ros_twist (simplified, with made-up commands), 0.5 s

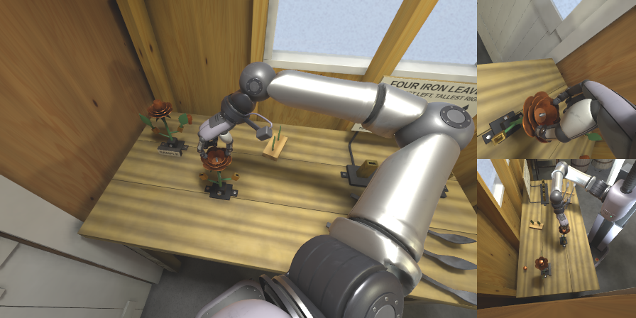R 413 -151 1056, 0 0 -100, 36 93 -1, 29, tips 13 10 105, 13 67 105, 5 37 57, -8 35 50. Base. Head -31 53. Camera 114 -40 1444, 52 -31 -80, -51 -86 0

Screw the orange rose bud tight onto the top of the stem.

twist: {linear: {x: 0.000, y: 0.001, z: 0.051}, angular: {x: 0.00, y: 0.00, z: 0.00}}
gripper: {position: 0.033}
thumb: {thumb_x: 0.000, thumb_y: -0.002, thumb_z: 0.000}
index: {index_x: 0.000, index_y: 0.003, index_z: 0.000}
middle: {middle_x: 0.000, middle_y: 0.000, middle_z: 0.006}
ring: {ring_x: 0.000, ring_y: -0.001, ring_z: 0.005}
cmd_vel: {linear: {x: 0.000, y: 0.000}, angular: {z: 0.000}}
head: {pan: 0.00, tilt: 0.00}
